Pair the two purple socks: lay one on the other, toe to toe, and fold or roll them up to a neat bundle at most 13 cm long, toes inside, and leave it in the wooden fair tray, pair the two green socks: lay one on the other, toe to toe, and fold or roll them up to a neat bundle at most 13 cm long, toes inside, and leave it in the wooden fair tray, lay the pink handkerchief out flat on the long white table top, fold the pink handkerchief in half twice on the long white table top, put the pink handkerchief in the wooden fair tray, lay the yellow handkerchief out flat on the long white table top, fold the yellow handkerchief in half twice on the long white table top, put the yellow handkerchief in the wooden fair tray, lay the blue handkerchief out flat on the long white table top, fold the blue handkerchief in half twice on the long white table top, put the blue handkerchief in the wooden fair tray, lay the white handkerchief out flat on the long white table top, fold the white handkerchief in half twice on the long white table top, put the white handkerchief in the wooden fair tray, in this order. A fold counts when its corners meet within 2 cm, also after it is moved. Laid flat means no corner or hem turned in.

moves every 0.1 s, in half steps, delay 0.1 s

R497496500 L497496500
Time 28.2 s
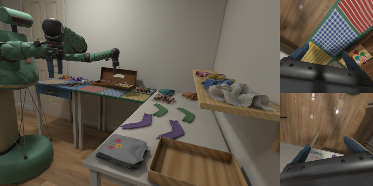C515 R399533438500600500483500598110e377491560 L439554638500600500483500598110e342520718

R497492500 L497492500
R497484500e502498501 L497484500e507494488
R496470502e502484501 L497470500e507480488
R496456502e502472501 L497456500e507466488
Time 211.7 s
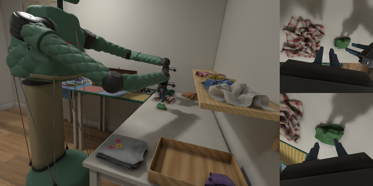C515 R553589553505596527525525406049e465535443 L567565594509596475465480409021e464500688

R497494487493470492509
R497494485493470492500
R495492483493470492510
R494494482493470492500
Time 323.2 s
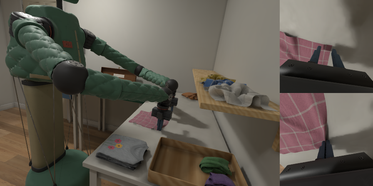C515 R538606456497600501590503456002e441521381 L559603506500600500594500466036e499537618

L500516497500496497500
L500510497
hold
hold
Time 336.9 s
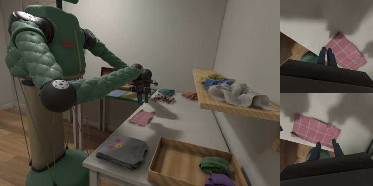C515 R507578484518598496518493402037e430539381 L520590529510599497512496401008e476549649

L490524487503528505500
L489524491503528505500
L491522495503526505503
L490522500503520505503
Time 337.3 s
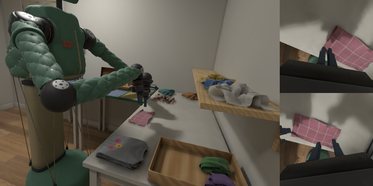C515 R508578484518598496518493402037e430539381 L518597526505600498489499401008e477550647

L487520503502514504497
L483520505502512504500
L483518505500512503500
L485514503500506503500
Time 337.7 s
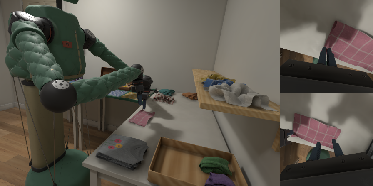C515 R507578484518598496518493402037e430539381 L516602527501600500478500402003e476550647

L485510503
L487508503500500500500
L490506502
L492504501
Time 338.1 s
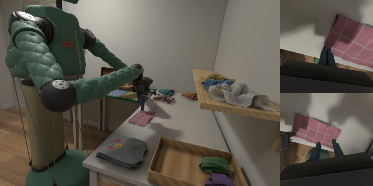C515 R507578484518598496518493402037e430539381 L513605528500600500477500403003e475551648

hold
hold
L498496499
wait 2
L498498499
L498500499
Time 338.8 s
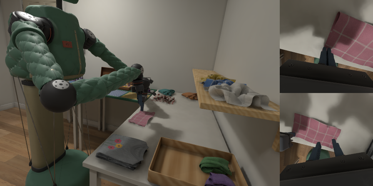C515 R507578484518598496518493402037e430539381 L513605528500600499477500403003e475551648

hold
L498500499
L498500499
hold
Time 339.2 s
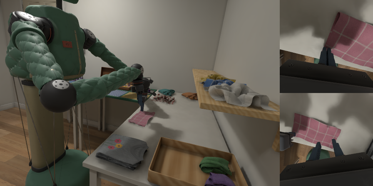C515 R507578484518598496518493402037e430539381 L513606528500600499477500403003e475551648

hold
hold
L497498500
L497500500
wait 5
L497488497
L497476497
L498468499
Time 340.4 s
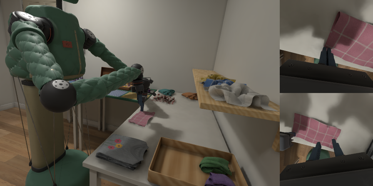C515 R508578484518598496518493402037e430539381 L513605528500600499477499403003e475551648

L499466502500500500505
R497498503503508500500 L500464503497502497500
R499498507503518500500 L505464507494504495507
R503500515502524501500 L513462516492504494500
